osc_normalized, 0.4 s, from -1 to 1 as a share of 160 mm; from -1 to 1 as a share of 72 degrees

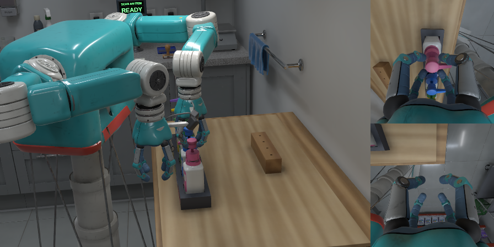R 331 -349 241, 1 0 -100, -49 -87 -1, 41, tips 0 -27 123, 28 0 123, 0 27 123, -28 0 123. L 359 -93 199, 0 0 -100, -45 -89 0, 37, tips 0 26 122, 25 0 122, 0 -25 122, -25 0 122. Base. Camera 609 -1228 730, -21 90 -38, 98 21 -5

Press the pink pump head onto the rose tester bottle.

[0.000, 0.000, 0.000, 0.000, 0.000, 0.000, 0.34, 0.000, 0.000, 0.000, 0.000, 0.000, 0.000, 0.000, 0.000, 0.000, 0.000, 0.000, 0.000, -0.001, 0.030, 0.148, 0.000, 0.000, 0.000, 0.34, 0.000, 0.000, 0.000, 0.000, 0.000, 0.000, 0.000, 0.000, 0.000, 0.000, 0.000, 0.000, 0.000, 0.000, 0.000]
